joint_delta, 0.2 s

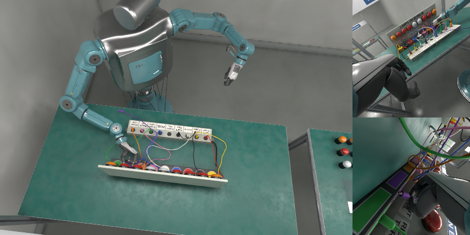R joints 15 47 -46 98 -51 -35 18, 539 -332 68, 78 -58 -24, 59 81 -5, 0, tips 13 39 107, 19 52 109, 7 44 66. L joints -7 66 18 104 100 -76 -30, 371 400 189, -17 -20 -97, -77 64 0, 10, tips 18 -29 106, 18 -65 107, 6 -44 74. Torso joints 351. Base. Camera 867 -257 1293, -35 23 -91, 49 87 3

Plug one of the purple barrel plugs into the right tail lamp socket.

R507514499521529492480500t507514492i502487491m500500498 L500500500500500500500499t500500499i500500500m500500500 B500500500
